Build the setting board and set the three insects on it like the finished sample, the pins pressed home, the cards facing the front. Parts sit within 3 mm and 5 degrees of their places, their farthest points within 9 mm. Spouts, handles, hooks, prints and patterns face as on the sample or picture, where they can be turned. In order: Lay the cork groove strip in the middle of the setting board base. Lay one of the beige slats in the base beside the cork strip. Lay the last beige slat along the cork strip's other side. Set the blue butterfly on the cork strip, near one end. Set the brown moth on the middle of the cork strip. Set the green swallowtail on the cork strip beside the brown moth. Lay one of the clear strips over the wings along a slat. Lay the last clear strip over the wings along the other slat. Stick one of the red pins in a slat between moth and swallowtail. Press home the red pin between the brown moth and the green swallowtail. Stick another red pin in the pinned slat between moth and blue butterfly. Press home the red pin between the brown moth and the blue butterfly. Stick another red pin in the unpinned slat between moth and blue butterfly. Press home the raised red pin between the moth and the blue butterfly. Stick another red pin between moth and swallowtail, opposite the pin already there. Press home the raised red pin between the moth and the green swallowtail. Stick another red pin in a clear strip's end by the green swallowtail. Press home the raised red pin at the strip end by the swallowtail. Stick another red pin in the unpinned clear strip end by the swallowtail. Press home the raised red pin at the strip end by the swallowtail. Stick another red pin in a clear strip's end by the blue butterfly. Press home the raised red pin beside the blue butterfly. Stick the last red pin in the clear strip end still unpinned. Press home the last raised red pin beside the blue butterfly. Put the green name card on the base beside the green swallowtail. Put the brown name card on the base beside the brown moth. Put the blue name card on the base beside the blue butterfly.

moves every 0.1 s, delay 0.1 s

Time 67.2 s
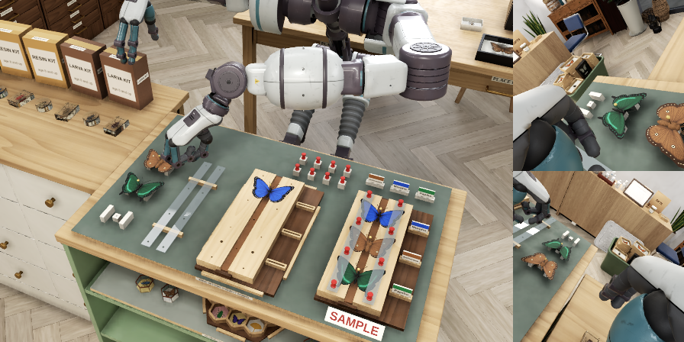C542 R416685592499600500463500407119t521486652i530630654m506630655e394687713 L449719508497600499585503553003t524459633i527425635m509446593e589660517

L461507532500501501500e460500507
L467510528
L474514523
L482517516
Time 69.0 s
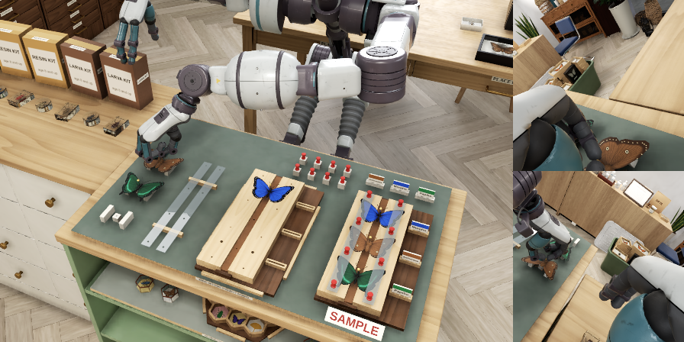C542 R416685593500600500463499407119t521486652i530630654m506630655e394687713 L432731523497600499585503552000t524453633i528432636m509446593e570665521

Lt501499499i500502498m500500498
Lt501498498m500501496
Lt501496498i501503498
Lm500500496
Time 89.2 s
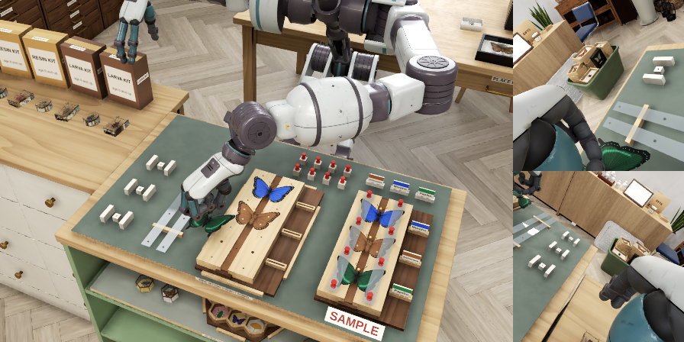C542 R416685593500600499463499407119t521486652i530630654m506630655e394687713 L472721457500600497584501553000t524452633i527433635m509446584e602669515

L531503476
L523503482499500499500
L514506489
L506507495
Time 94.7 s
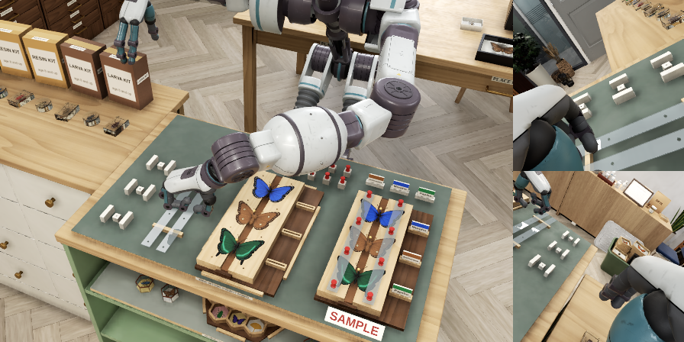C542 R416685593499600500463499407119t521486652i530630654m506630655e394687713 L454729472494600502595506471012t524465633i526419635m508446593e576687518

L492520506499512499500
L497515502499506499500
L500508500
hold
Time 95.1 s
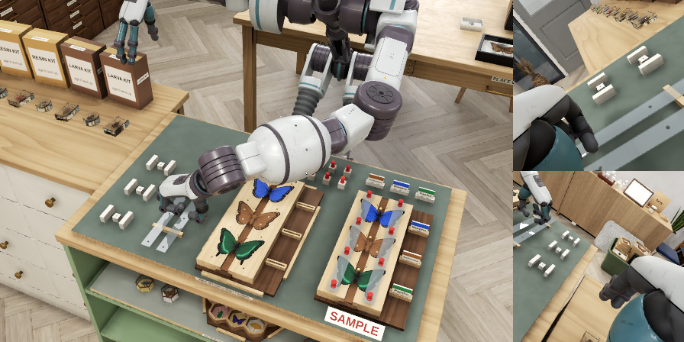C542 R416685592500600500463500407119t521486652i530630654m506630655e394687713 L452736474496600502591505460012t524465633i526419635m508446593e569690520

hold
hold
L500503500
L501506500500499499500
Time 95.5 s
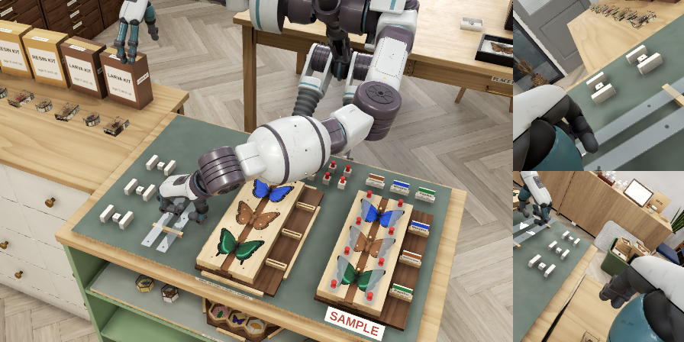C542 R416685593500600500463499407119t521486652i530630654m506630655e394687713 L452736474496600502592505460012t524465633i526419635m508446593e569690520

L501507500
L500506500
L500505500
hold
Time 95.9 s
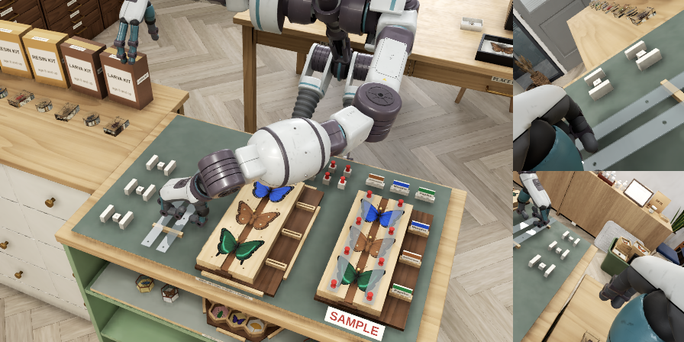C542 R416685593500600500463499407119t521486652i530630654m506630655e394687713 L452738474496600502592504461012t524465633i526419634m508446593e569692520

L500504500
Li499499501
hold
L500503500i499499502
Lt501498500i500500501
Lt500495500i500504501
hold
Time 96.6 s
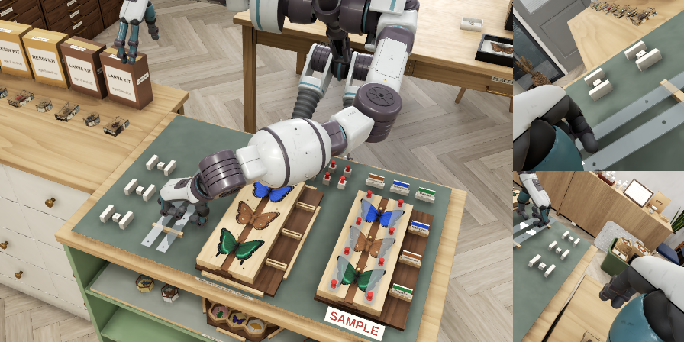C542 R416685593500600500463499407119t521486652i530630654m506630655e394687713 L452738474496600502592504461011t524464633i526419635m508446593e570692520

Li501504501
Lt500503500i500499500
Lt500501499i500502499m500500499
Lt501499499m501500496
Li500503500
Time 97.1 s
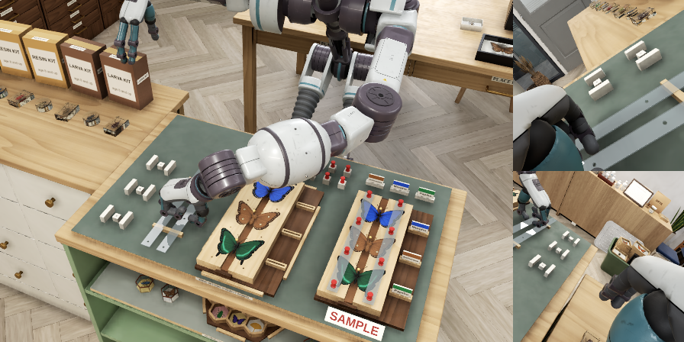C542 R416685593500600500463499407119t521486652i530630654m506630655e394687713 L452739474496600502592504461008t524463633i526423634m508446592e570692520

L500501500t500497499m500500496
L500494500i500503500m500500496
L500485500
L503475499t500497500e502484498
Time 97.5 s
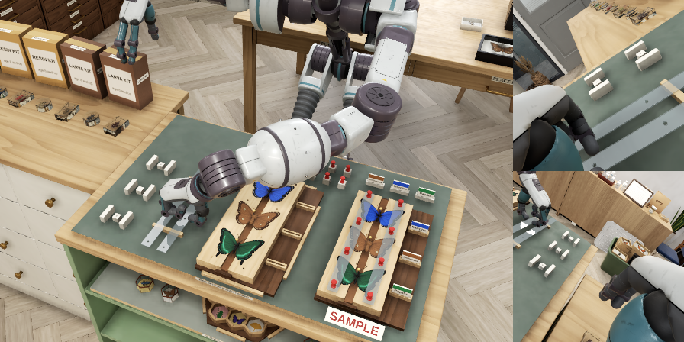C542 R416685593500600500463500407119t521486652i530630654m506630655e394687713 L452737474497600502592504461007t524462632i526424635m509446587e570691520

L507471497i501503499m500500499e503481497
L514472494501500500500
L520475492502500500500i501504499
L527481489502500499500t501496498m500500499
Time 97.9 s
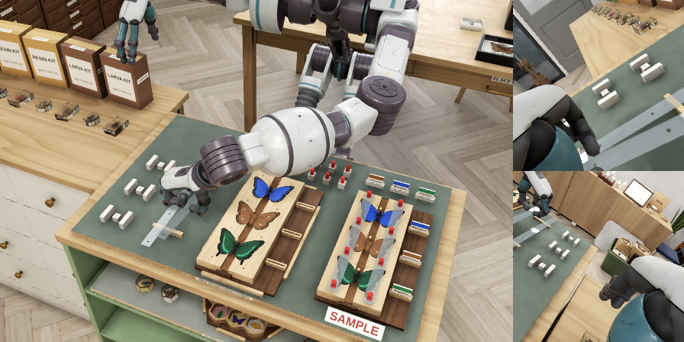C542 R416685593500600500463499407119t521486652i530630654m506630655e394687713 L456726472496600502592504461006t524461633i527424635m509446585e573685518

L532485487502500499500t501495498i500505498m500500498
L538490484502500499500e525496495
L543494482502500500500t501494497i501506497m500499497e529497494
L549498481502500499500e532499494
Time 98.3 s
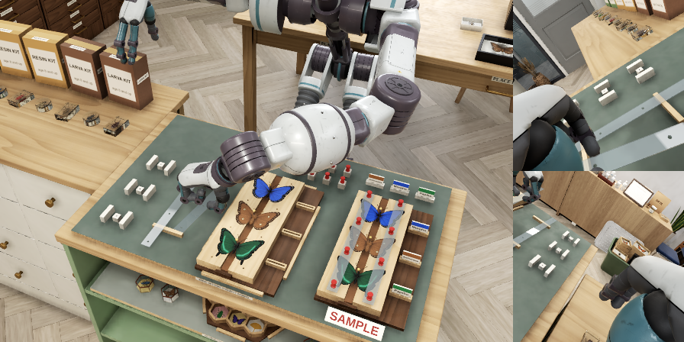C542 R416685593500600499463499407119t521486652i530630654m506630655e394687713 L470720466497600504592504461006t524462634i526425635m509445584e583683516

L552502480502500499500t501493497m500499497e533503495
L550505480502500499500e531506497
L544508482e526504497
L534512487502500499500m500500498
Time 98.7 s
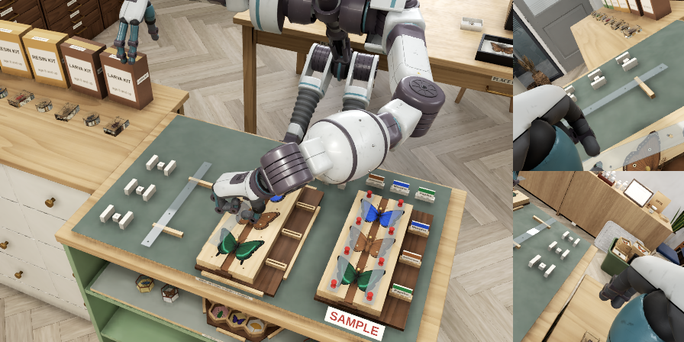C542 R416685592500600499463499407119t521486652i530630654m506630655e394687713 L490721458498600507592505461007t524462634i527425635m509444580e596685514

L523514491
L512514496
L505513499
L501508500
